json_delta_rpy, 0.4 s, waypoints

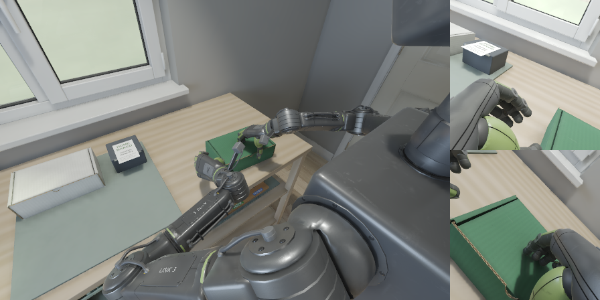R 455 -122 863, 8 2 -100, 97 21 8, 80, tips 15 1 125, 21 95 125, 3 96 125, -12 94 122, -27 92 108. L 474 38 895, 57 -60 -56, -77 -63 -11, 36, tips 15 -21 124, 21 -73 125, 4 -73 125, -13 -73 121, -28 -75 109. Base. Camera 29 326 1425, 58 -45 -68, -59 -80 2

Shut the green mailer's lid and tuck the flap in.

{"right": {"position": {"x": -1.1, "y": 0.0, "z": -4.1}, "rotation": {"roll": -0.2, "pitch": 1.2, "yaw": 0.2}, "grip": 0.81, "thumb": {"thumb_x": 0.0, "thumb_y": 1.3, "thumb_z": 0.0}, "index": {"index_x": 0.0, "index_y": -3.4, "index_z": 0.0}, "middle": {"middle_x": 1.7, "middle_y": -2.9, "middle_z": 0.6}, "ring": {"ring_x": 0.1, "ring_y": -0.5, "ring_z": 0.0}, "little": {"little_x": -0.4, "little_y": 1.6, "little_z": -0.6}}, "left": {"position": {"x": 0.8, "y": 1.3, "z": -0.1}, "rotation": {"roll": 0.3, "pitch": -0.1, "yaw": 0.0}, "thumb": {"thumb_x": 0.7, "thumb_y": 0.7, "thumb_z": 0.0}, "index": {"index_x": 0.0, "index_y": -0.8, "index_z": -0.2}, "middle": {"middle_x": -0.3, "middle_y": -0.3, "middle_z": 0.0}, "ring": {"ring_x": -0.1, "ring_y": 0.2, "ring_z": -0.1}, "little": {"little_x": -0.1, "little_y": 1.5, "little_z": 0.0}}}
